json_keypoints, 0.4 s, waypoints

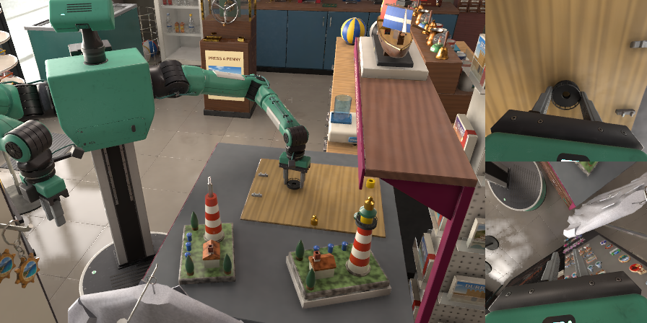R 631 -198 337, 0 1 -100, 88 48 1, 28. L 377 614 29, 1 1 -100, -75 -66 -1, 54. Base. Camera 1501 -85 954, -78 33 -53, 41 91 -2
{"right": {"points": [630.5, -199.3, 457.1, 609.7, -209.6, 336.9, 651.7, -186.5, 337.2]}, "left": {"points": [376.2, 613.4, 149.1, 349.4, 589.5, 28.7, 404.8, 638.5, 29.4]}, "base": [0.0, 0.0, 0.000]}

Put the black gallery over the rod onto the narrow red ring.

{"right": {"points": [630.3, -199.5, 457.2, 609.5, -209.7, 337.0, 651.5, -186.7, 337.3]}, "left": {"points": [392.9, 567.3, 208.3, 369.6, 546.6, 88.0, 417.5, 589.0, 88.5]}}
